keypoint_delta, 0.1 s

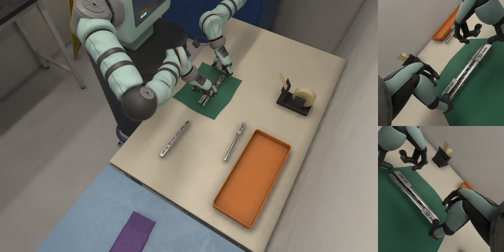R 54 838 662, 4 100 8, 92 -1 -40, 25, tips 13 13 91, 13 65 91, 5 37 62. L 125 839 769, -7 100 -6, -71 0 71, 26, tips 13 -13 91, 13 -66 91, 5 -37 62. Base. Camera 883, -1 85 52, 100 1 0

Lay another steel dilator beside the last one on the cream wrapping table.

R500476501500501499500501499t500500500i500500500m500500499 L500476500500501499500501499t500501500i500499501m500500500 B500500500
